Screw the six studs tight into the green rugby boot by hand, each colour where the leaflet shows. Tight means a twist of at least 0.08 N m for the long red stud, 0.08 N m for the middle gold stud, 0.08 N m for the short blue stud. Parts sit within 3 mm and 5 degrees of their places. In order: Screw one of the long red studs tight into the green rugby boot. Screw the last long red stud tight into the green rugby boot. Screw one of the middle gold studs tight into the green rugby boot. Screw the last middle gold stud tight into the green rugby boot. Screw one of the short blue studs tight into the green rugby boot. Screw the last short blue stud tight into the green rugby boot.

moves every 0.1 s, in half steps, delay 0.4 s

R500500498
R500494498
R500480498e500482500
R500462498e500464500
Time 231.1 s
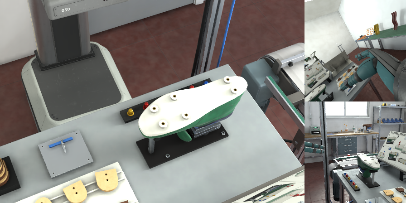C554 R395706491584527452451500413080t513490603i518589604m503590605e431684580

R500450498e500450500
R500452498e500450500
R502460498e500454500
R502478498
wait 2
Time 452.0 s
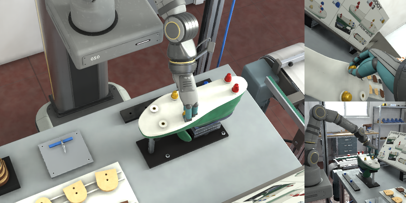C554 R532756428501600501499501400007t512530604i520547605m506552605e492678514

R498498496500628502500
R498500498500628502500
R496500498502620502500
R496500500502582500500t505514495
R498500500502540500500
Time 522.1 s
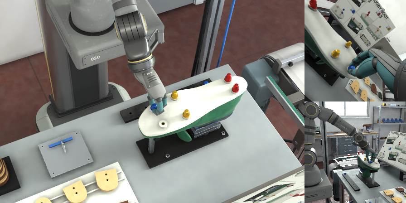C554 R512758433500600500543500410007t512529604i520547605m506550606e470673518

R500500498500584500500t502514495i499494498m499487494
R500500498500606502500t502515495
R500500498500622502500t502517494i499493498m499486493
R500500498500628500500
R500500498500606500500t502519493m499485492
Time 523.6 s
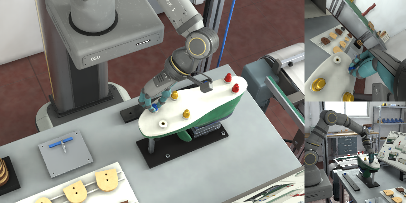C554 R512758432499600500403499475006t509528604i519545605m505550606e489683497

R498502500500546498500
R498502500500546500500
R498502500500546500500
R498502502500544500500
R498502502500544498500t511521492i499496498
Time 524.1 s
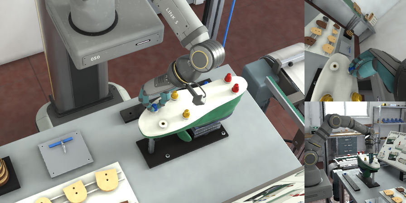C554 R512757432500600500401500511006t508528604i519543604m506550606e492688491

R498502502500532498500
R500500502500518498500
hold
Rt513521492
hold
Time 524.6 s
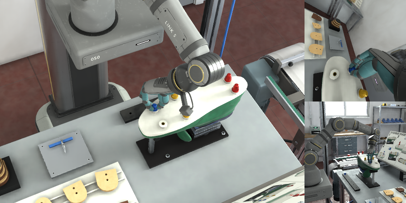C554 R512758432499600500410499543005t506529604i519542604m507550606e494693486

Rt512518494i499497499m498488495
Rt505508498i500499499m499495498
R502502504500498500500t500499500i500501500m500501500
R504502506500486500500
R504500506500470500500t500498500i500502500m500502500
R502500506500436498500t501498500i500503500m500502500
R502500504500404498500t501496500i500506501m500504500
R502500504500380498500t504494500i501513501m500507499
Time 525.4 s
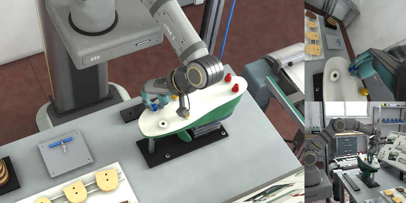C554 R512758432499600500410499544007t505527604i520543603m506552606e494693486

R502500504500370500500t505495501i501516502m499505500
R500498502500368502500t505497501i500513501m499502500
R498498500500368502500i499504501
R498498500500370500500t502500500i499498500
R500498500500370500500i500497500
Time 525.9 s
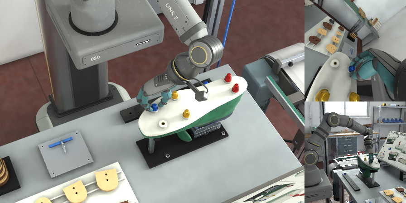C554 R512758433501600500404501473022t509522604i520555605m506558605e489682498

R500498500500380500500
R498500500500390498500t501500500
R498500500502402498500
R498498498500418498500
R498496496498432498500
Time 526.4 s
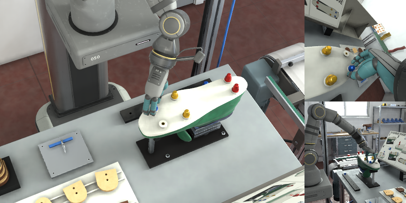C554 R512758433499600500474500404024t512521605i520558605m506558606e475674514

R498498496498440498500
R498498496500442500500
R498500498500436500500
R500500498500430500500
R502500498500424498500
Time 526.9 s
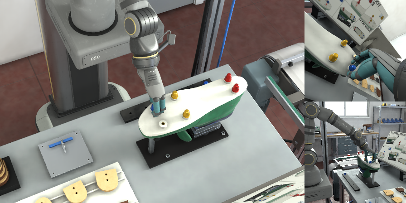C554 R512758433500600500537501407024t513521605i520558605m506558606e471672518

R502490496498430498500
R500476498500448498500
R502456502500466500500
R507438509500476500500
R520436525500478500500
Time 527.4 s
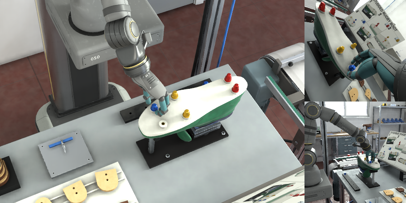C554 R512758433500600500579500439024t513521605i520558605m506558606e471673513

R543454553500478500500
R561478578500478500500
R572494591502478500500
R574498593502478500500
R574500593502478500500
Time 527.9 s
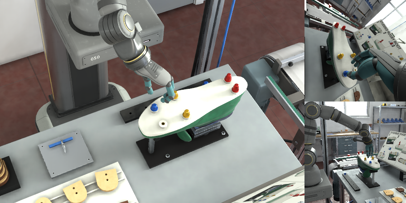C554 R516746438500600500591500459024t513521605i520558605m506558606e470673516

R574500593500480500500
R574500593500480500500
R574500593500478498500
R574500593502478498500
R570512589502478498500
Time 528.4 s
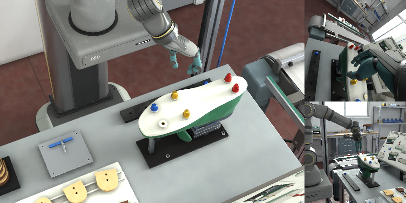C554 R533745459499600500597501475024t513521605i520558605m506558606e468672525

R561538578502478500500
R546570559502478500500
R528596534500478500500
R513612515500478498500
R502620504500478498500
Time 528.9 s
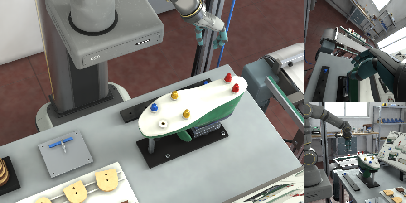C554 R550748480500600500600500492024t513521605i520558605m506558606e469672527

R498618500500480498500
R498610498500480500500
R498594498500480500500e536534414
R498576498500478500500e527534426
R498554498500480498500
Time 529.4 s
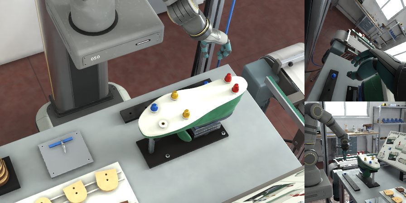C554 R554773485500600500600500510024t513521605i520558605m506558606e479674513

hold
R500510500
hold
hold
R498498498
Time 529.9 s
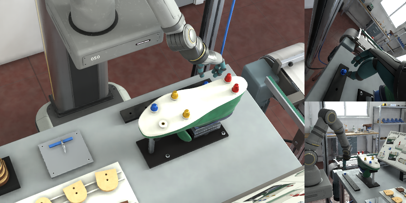C554 R554789485500600500597500524024t513521605i520558605m506558606e485681498

hold
hold
R498498498
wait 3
R498516498
R498534498
R498544498
R500542500500498500500
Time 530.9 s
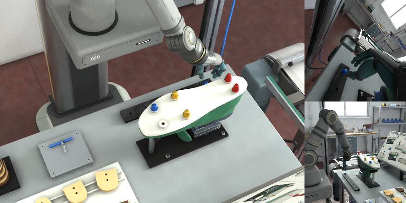C554 R553789485500600500597500524024t513521605i520558605m506558606e485681497

R500532500
R500522500
R498512498
R498504498
hold
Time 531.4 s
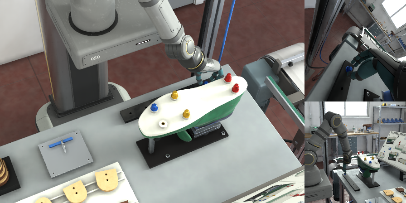C554 R553798485500600500597500525024t513521605i520558605m506558606e487686490

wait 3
R500500500
hold
hold
R500500500
hold
hold
Rt500505500i500495500m500495500
hold
Rt500505500i500495500m500494500
Rt500505500i500495500m500494500
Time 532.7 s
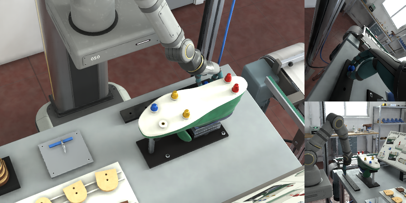C554 R554799485500600500597500525024t513521605i520558605m505557605e487688488

Rt500505500i500495500m500494500
Rt500505500i500495500m500494500
Rt500501500i500494500m500499500
Ri500494500m500500499
Rt500505499i500499500m500497499
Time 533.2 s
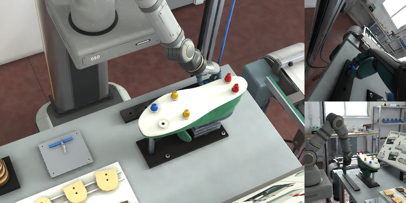C554 R554799485500600500597500525011t513526605i520550606m506550606e487688488

Rt501510497i499498498m500495498
Rt501514496i498497498m499493497
Rt501515496i498495498m499492497
R498496498
R498488498t501513496m500491496
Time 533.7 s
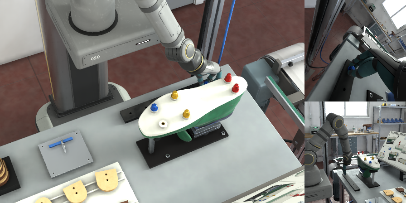C554 R554799485500600500597500525009t513526605i521547606m506549606e487688488

R500472498500496500500i499494498
R500452500500490500500
R500428500500484500500
R498406500500480500500
R498392498500478502500
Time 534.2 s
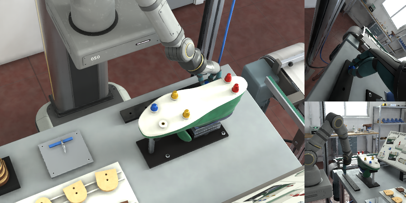C554 R554797485500600500597500526007t513528605i520547606m506550607e487686490

R498384498500478502500
R500380498500480502500
R500378500502480500500
R496380496502480500500
R493382487502478500500
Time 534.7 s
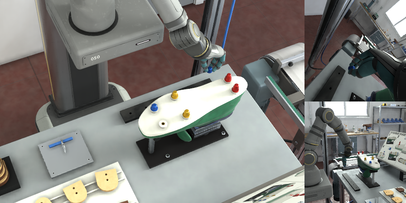C554 R554776485500600500592500540007t512528605i520547606m506549607e482677505

R482398467500478500500
R466426438502480500500
R452456413502480500500
R445482396502480500500
R441494392500478500500
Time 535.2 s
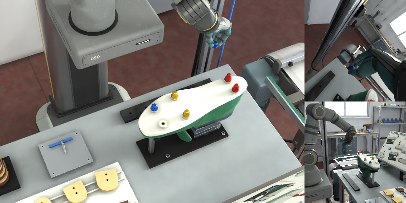C554 R552749483500600499584500555007t512528605i520547606m506549607e477674514

R439500392500478500500
R439500394500480500500
R441500394500480500500
R441500394500480502500
R441502392500480502500
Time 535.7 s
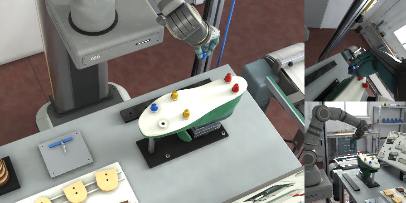C554 R540743461500600500574500568007t512528605i520547606m506549607e478677502

R441502392500480500500
R441502394500480500500
R448510406498480500500
R460530431498480500500
R477542458498480500500
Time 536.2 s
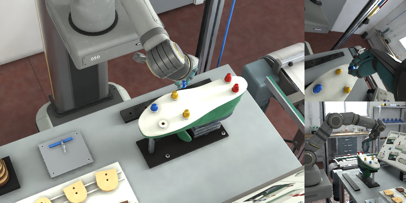C554 R526743436500600501562500579007t512528605i520547606m506549606e480689484

R489542481500480500500t503512496i499495498m498490495
R496530494500482500500
R500516500
hold
R500500500t500513496m500492496
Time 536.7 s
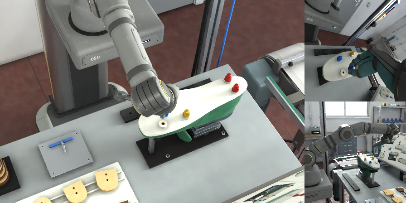C554 R518750422500600500548500588007t513528605i520547606m506549606e482706471

hold
hold
R498510502
R498520502
R498522502
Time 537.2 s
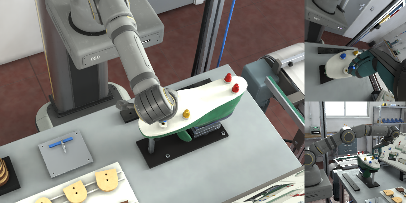C554 R518752422500600500544500590007t514528605i520547605m504548606e483707470

R500518500t499512496
R500512500
R500510500
R498506500
R500506500
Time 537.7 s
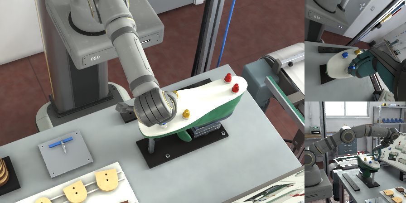C554 R518756422500600500544500590007t514528605i520547605m504549606e482707470

hold
hold
R500502498498542502500t499515495
R500502498498582502500t499516495i499495498
R500500500500612500500e462404562
R500500500500616500500
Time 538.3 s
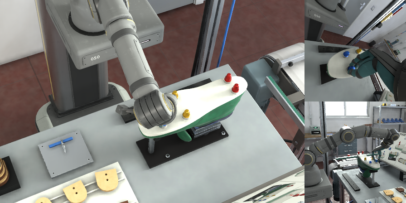C554 R518757422500600500544500590007t513527605i520546605m504548605e482707470

R500500500500618500500
R500500500500618500500t501516495
R500500500500618500500
R500500500500616500500
R500500500500616500500
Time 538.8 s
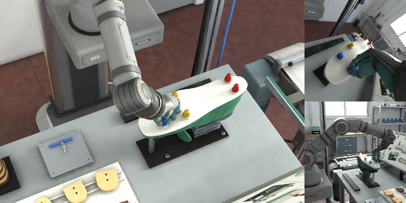C554 R518757422500600500591501541007t512527605i520545605m504548606e475688483

R500500500500614500500
R500500500500602500500
R500500500500588500500
R500502500500580500500
R502502500500578500500
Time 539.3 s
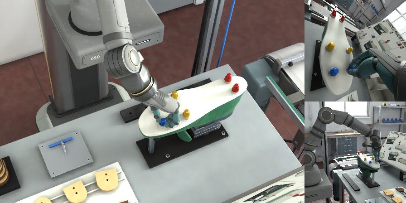C554 R518757422499600500587501451007t512528605i520546605m504549606e475677502

R502502500500576500500
R502502500500580500500t501513496i498493498m500490496
R502502498500592502500
R502500498500606504500
R500500498500614504500
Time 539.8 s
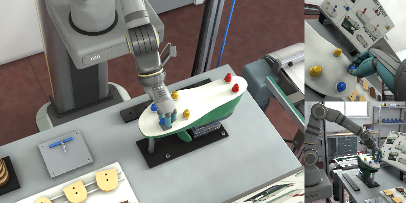C554 R518757422500600500535500406006t512529605i521546605m504550606e480675510

R500500498498616502500e601552491
R500500498498618502500
R500500498500610502500t502515495i498494497
R502500500500576502500
hold
